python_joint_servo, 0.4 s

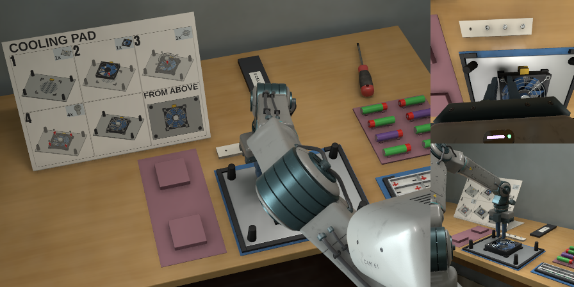R joints -69 51 -54 94 46 59 160, 515 311 47, 1 -1 -100, 35 -94 1, 20. Torso joints 453. Base. Camera -353 355 1181, 64 5 -77, 7 -100 -1
arm.servo_j([-1.212, 0.890, -0.940, 1.638, 0.802, 1.037, 2.801])
arm.gripper.move(0.020)
torso.move(0.453)
base.move(0.000, 0.000, 0.000)

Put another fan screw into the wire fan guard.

arm.servo_j([-1.155, 0.847, -0.874, 1.557, 0.698, 1.074, 2.443])
